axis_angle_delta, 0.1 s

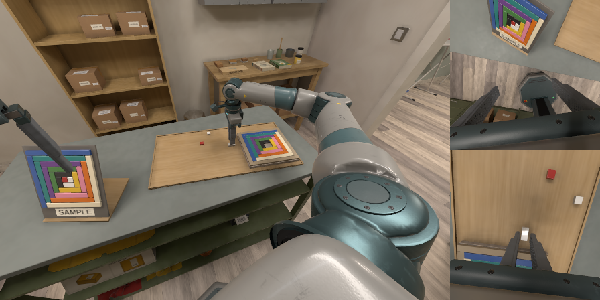R 581 -481 903, 0 0 -100, 88 -48 0, 23. L 494 123 1183, 0 0 -100, 0 -100 0, 128. Base. Head -40 44. Camera 119 -54 1440, 55 -46 -70, -64 -77 0

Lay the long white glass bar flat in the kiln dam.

right position: 0.0 0.0 -0.4
left position: 0.0 0.0 0.0; rotation: -0.78 -0.34 0.52 0.1
